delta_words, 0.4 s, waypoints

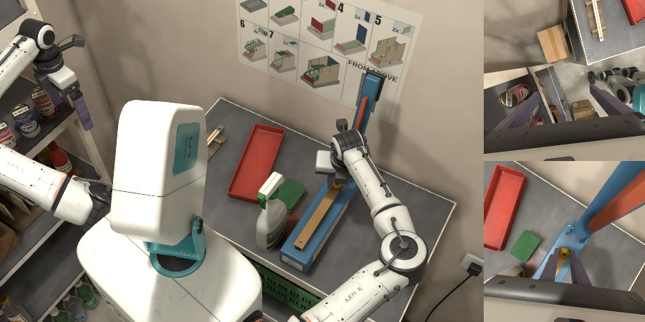R 216 1148 788, 4 97 25, 99 0 -16, 26. L -489 980 924, 0 100 0, 74 0 -67, 128. Camera 1253, -3 79 61, 100 4 0

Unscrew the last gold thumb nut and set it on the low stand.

R right 2 away 1 ccw 47 close 10 L right 0 tipaway 0
